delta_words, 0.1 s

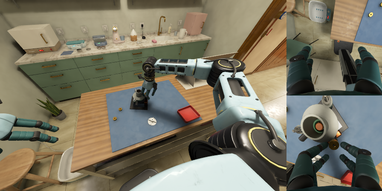R 37 470 451, 0 100 1, 66 -1 75, 29, tips 18 -23 131, 19 23 131, -19 22 131, -19 -22 131. L -329 289 82, 0 100 0, 88 0 47, 112, tips 19 66 131, 19 -66 131, -19 -66 131, -19 66 131. Base. Head -28 47. Camera 585, 0 73 69, 100 0 0

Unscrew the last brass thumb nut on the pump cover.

R left 4 up 1 near 4 cw 16 open 1t500500500i500500500m500500500r500500500 L right 0 B500500500 E501500
